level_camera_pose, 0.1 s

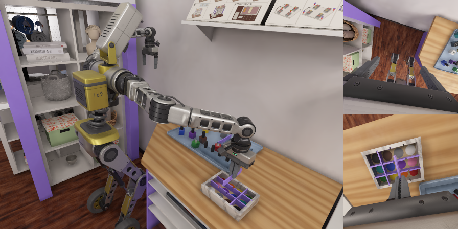R 267 533 601, 0 100 0, -65 0 76, 3. L -133 294 1365, 0 100 0, 69 0 -72, 110. Base. Camera 628, 2 43 90, 100 -5 0
R567633400500600500435500576003 L467573591500600500569500428110 B500500500

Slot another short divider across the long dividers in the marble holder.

R565638395500600500435500576000
